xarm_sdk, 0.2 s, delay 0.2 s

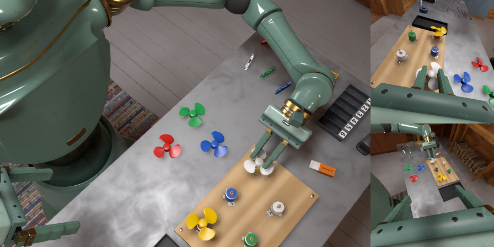R 372 -129 308, 31 68 -67, 95 -21 23, 110. L 540 258 71, 2 -80 -60, -100 -2 -1, 27. Camera 652 -111 935, -32 33 -89, 73 69 -1
right.set_servo_cartesian([371.5, -128.6, 308.4, 161.0, -45.1, 91.3])
right.set_gripper_position(850)
left.set_servo_cartesian([540.2, 258.1, 70.9, -179.4, -53.4, -89.6])
left.set_gripper_position(207)

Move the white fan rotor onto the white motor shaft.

left.set_servo_cartesian([540.4, 258.2, 73.3, -180.1, -53.7, -89.0])
left.set_gripper_position(0)
